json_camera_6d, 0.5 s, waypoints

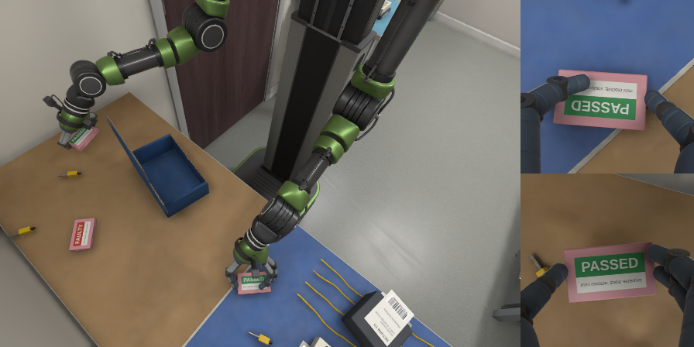R -577 -125 859, -47 29 84, 34 -81 47, 81, tips 0 -48 145, 12 46 147, -12 53 146. L -23 302 749, 1 89 46, -100 5 -7, 69, tips 0 45 145, 12 -25 144, -12 -56 146. Base. Camera 1620, 10 -51 -85
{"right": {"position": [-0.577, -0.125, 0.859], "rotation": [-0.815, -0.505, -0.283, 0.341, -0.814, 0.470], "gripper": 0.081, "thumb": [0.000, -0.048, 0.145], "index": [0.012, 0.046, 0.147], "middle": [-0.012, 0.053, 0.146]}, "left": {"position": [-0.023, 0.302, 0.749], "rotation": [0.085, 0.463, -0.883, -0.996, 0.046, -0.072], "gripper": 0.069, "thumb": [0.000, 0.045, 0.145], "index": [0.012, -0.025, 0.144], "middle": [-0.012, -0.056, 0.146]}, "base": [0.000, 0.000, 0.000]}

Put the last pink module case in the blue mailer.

{"right": {"position": [-0.577, -0.125, 0.859], "rotation": [-0.815, -0.505, -0.283, 0.341, -0.814, 0.470], "gripper": 0.066, "thumb": [0.000, -0.013, 0.138], "index": [0.012, 0.019, 0.143], "middle": [-0.012, 0.019, 0.142]}, "left": {"position": [-0.023, 0.302, 0.749], "rotation": [0.085, 0.462, -0.883, -0.996, 0.045, -0.073], "gripper": 0.051, "thumb": [0.000, 0.033, 0.144], "index": [0.012, -0.032, 0.145], "middle": [-0.012, -0.030, 0.145]}, "base": [0.000, 0.000, 0.000]}
